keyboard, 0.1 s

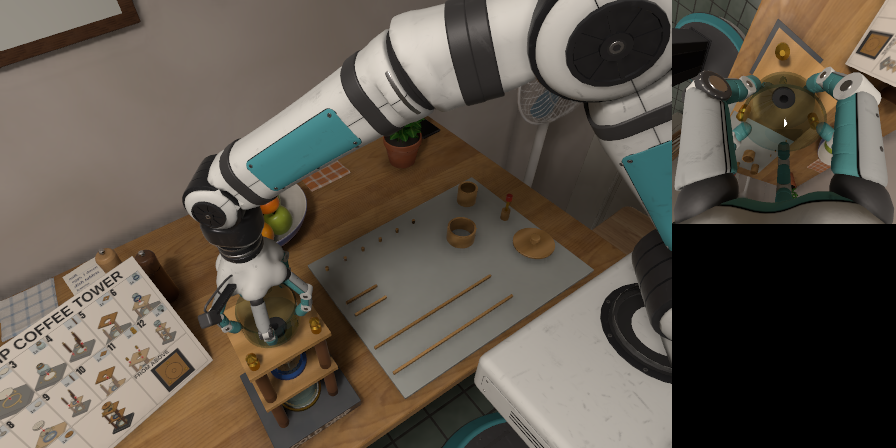R -174 608 396, 0 100 0, -22 0 97, 90, tips 0 -54 147, 51 -18 147, 32 42 146, -31 42 146, -50 -17 147. Base. Camera 949, -8 73 68, 99 10 0

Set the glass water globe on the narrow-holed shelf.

> x13 thumb 0 -7 1 index 9 -3 2 middle 5 8 2 ring -5 7 2 little -9 -2 1
